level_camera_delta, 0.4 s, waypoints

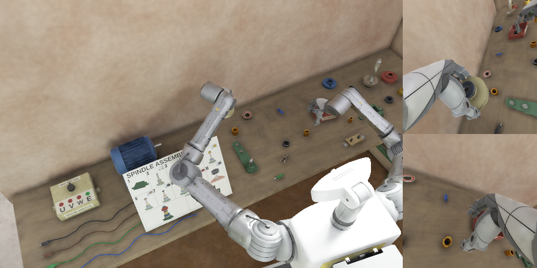R 478 1419 1165, -14 99 1, -5 -1 100, 69, tips 12 8 134, 26 93 135, 7 94 135, -11 43 71. L 43 1276 1113, 0 100 0, -39 0 -92, 79, tips 11 -3 134, 25 -99 136, 6 -98 135, -11 -94 131. Camera 1518, -4 80 60, 100 5 0

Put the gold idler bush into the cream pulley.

R474502463499493487501t500500500i500499500m500499500r500500500 L500497500500501500486t499464496i498522500m500511499r501505500
